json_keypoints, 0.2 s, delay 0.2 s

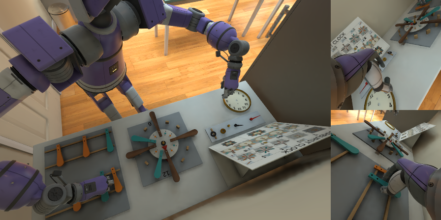R 328 -374 26, 0 0 -100, 49 87 0, 14, tips 15 30 124, 24 59 125, 7 60 125, -10 40 63. L 476 317 119, 0 0 -100, -59 81 0, 21, tips 17 -21 107, 17 -72 108, 6 -43 74, -10 -40 66. Base. Camera 540 -245 785, -29 38 -88, 76 65 3
{"right": {"points": [328.2, -373.6, 146.4, 319.3, -388.6, 26.4, 336.1, -358.7, 26.4], "thumb": [15.5, 30.0, 124.1], "index": [23.7, 58.6, 125.3], "middle": [6.6, 59.9, 125.4], "ring": [-9.8, 40.4, 62.6]}, "left": {"points": [475.9, 316.4, 239.1, 463.8, 333.6, 119.2, 488.0, 300.0, 119.1], "thumb": [16.9, -21.4, 106.6], "index": [16.8, -72.2, 107.9], "middle": [6.3, -43.3, 73.8], "ring": [-10.1, -39.9, 65.9]}, "base": [0.0, 0.0, 0.000]}

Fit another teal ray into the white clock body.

{"right": {"points": [384.3, -333.4, 180.4, 380.8, -342.9, 60.4, 387.7, -324.0, 60.4], "thumb": [15.4, 39.0, 122.1], "index": [23.2, 55.4, 124.3], "middle": [6.1, 54.9, 123.3], "ring": [-9.8, 40.4, 58.6]}, "left": {"points": [475.6, 316.5, 239.3, 463.5, 333.9, 119.3, 487.8, 300.1, 119.2], "thumb": [17.0, -20.7, 106.6], "index": [16.8, -72.3, 107.8], "middle": [6.3, -43.5, 73.3], "ring": [-10.0, -39.9, 66.0]}, "base": [0.1, 0.0, 0.000]}
